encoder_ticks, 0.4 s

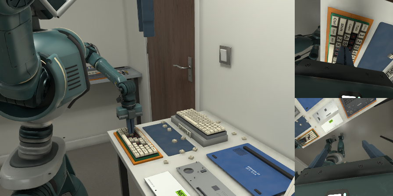R joints 161 49 -121 101 -43 109 -133, 330 -254 552, 0 0 -100, 0 -100 0, 110. L joints 40 79 -79 124 -120 64 -24, 284 336 44, 0 0 -100, 96 26 0, 3. Torso joints 472. Base. Camera 276 -852 599, 8 94 -32, 99 -10 -6
3881,2601,673,3193,1562,3284,539,110,2508,2952,1146,3456,679,2780,1772,3,472,0,0,2048

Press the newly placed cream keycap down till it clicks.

3878,2597,673,3190,1563,3283,538,110,2497,2937,1140,3434,665,2765,1773,7,472,0,0,2048
